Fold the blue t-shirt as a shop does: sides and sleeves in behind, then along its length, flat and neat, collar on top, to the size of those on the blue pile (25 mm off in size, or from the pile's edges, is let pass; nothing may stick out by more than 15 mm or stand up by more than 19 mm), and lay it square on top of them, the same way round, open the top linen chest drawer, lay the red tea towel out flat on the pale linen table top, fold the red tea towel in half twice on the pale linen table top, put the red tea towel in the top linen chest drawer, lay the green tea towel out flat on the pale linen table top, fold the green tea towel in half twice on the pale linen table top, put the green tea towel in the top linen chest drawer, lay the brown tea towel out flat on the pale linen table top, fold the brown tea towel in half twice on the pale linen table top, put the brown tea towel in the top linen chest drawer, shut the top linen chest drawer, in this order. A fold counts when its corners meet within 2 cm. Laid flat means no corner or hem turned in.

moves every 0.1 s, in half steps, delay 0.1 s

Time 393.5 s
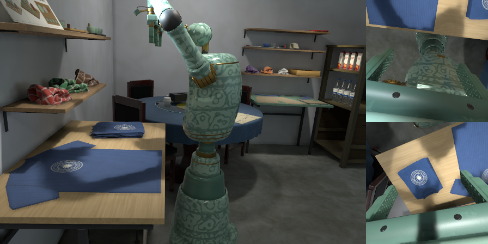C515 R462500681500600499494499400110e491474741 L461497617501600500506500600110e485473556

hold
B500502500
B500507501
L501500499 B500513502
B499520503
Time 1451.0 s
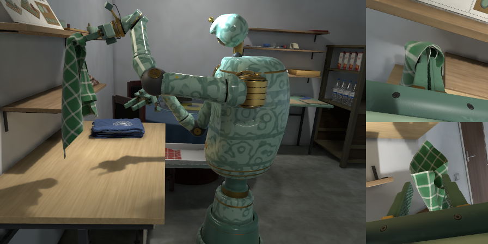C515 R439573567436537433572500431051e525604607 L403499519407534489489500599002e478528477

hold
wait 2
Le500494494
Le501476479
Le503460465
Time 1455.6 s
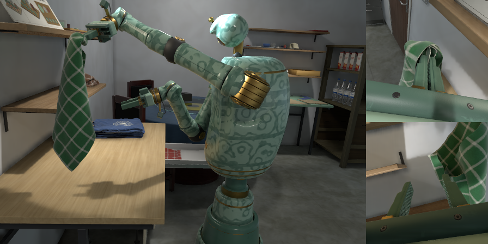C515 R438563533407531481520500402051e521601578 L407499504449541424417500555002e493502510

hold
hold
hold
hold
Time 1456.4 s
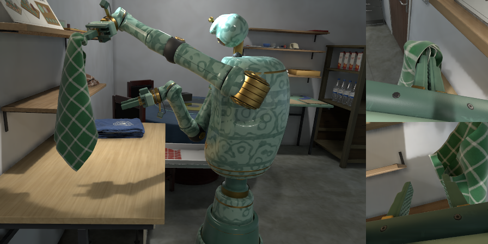C515 R438563533407531481520500402051e521601578 L407499504449541424417500555002e493502510

hold
hold
hold
hold
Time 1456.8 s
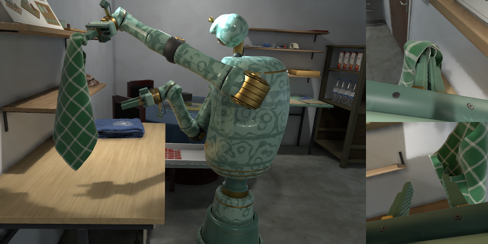C515 R438563533407531481520500402051e521601578 L407499504449541424417500555002e493502510

hold
hold
hold
hold
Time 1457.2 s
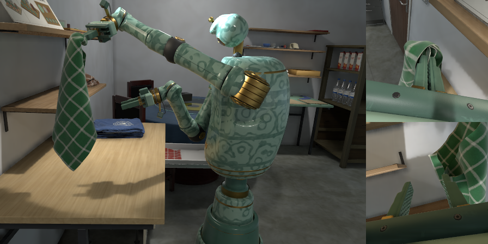C515 R438563533407531481520500402051e521601578 L407499504449541424417500555002e493502510

R502506507500498503500 L497500503500508500500
R500510514499496504500 L497496506499516501500
R499514516497494506500 L499492499499520501500
R502516518499494507500 L500492500499524501500e475502421
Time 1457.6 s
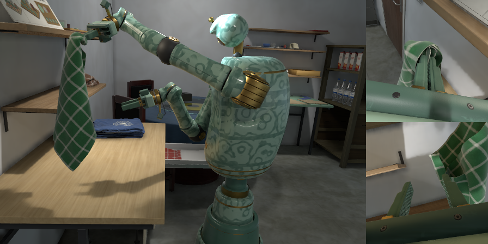C515 R438565535407529478522499403051e522603583 L406498504442540429423500563002e486503497

R502518524497494509500 L502492504499530501500
R501518523497492509500 L500492506499532501500
R499520521497492509500 L499492504501530501500
R499520521497492509500 L497494506500530503500
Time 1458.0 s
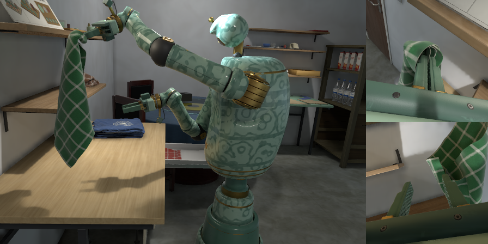C515 R438570540406523473528499404051e525605596 L406497505427539443438499579002e483504482

R499518521497492509500 L499492507499532501500
R501520520497492509500 L500492508499532501500
R500522517497492509500 L500492508499532501500
R499520516497492509500 L499492507500532503500
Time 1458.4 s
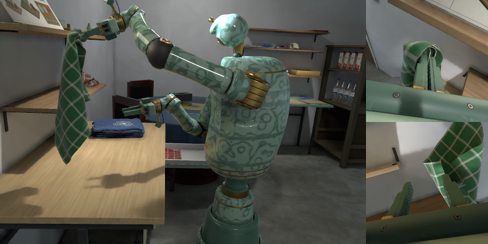C515 R437574544407516467533499406051e528605608 L406495507416537461458499591002e482505471

R499520516497492509500 L499492507500532503500
R499520513497492509500 L499492507499532501500
R500520511499492507500 L500492508499532501500
R500520511499492507500e511492538 L500492508500532503500
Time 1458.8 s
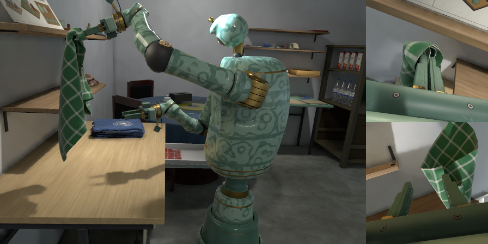C515 R437579547408511462539499408051e532604616 L405494509409536482480500598002e482508461

R500520508497492509500e512492534 L500492508500532503500
R499522504497492509500 L500492508499532501500
R500522503497492509500 L500490508499532501500
R499522501495490509500 L502492510500532503500
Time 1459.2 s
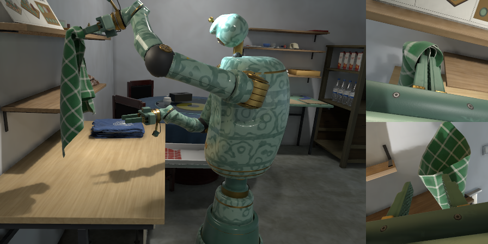C515 R436584549410504456544500410051e534603622 L405493511406535503503500600002e483510454

R500520500495488509500 L502492510501532501500
R497520500495486509500 L502492507500532500500
R497520500495486509500 L503492508500532500500
R496520499493488507500 L502494510501532501500
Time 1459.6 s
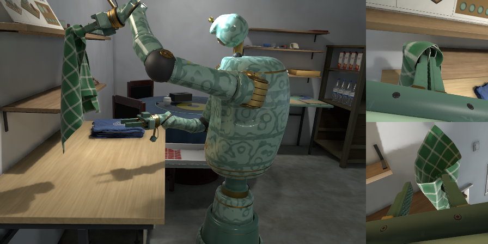C515 R436588549415497448552499415051e536602624 L406491513409535525526500596002e484514448

R496522499493488507500 L502494510500532500500
R496522499492486509500 L502492507500532500500
R494522500493486510500 L503490508500532500500e504506490
R493520499495488509500 L503492508501532501500e501506493
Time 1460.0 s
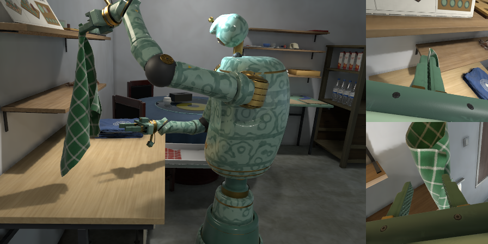C515 R434593548421489440560498420051e537602624 L406490515418535545548500588002e485516446

R493520499495488509500 L503492508501532501500
R490522499493486507500 L504492507501532501500
R490522499493486507500 L503494508500532500500
R490522499495488509500 L502494507500532500500
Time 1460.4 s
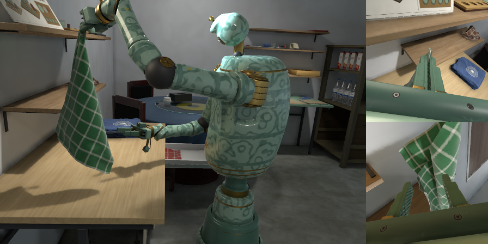C515 R432598548428481434568498427051e534602621 L406488516430534563567500574002e484518446

R490522499495488509500e480508486 L503492508500530500500
R490520499493486507500 L504490507500530500500
R490522499493486507500 L502492507500532500500
R490520499493488510500 L502492507500532500500
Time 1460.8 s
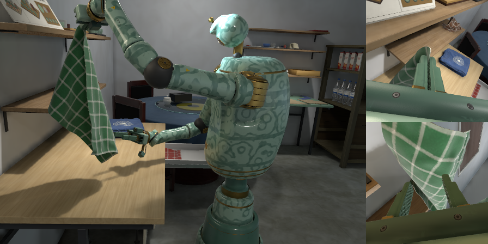C515 R430602548436474428575499433051e529603619 L406487518447534577582500557002e482517451

R490520499495488509500 L504492507499530501500
R494512500 L504494504500518503500
R499504501499498501500
hold
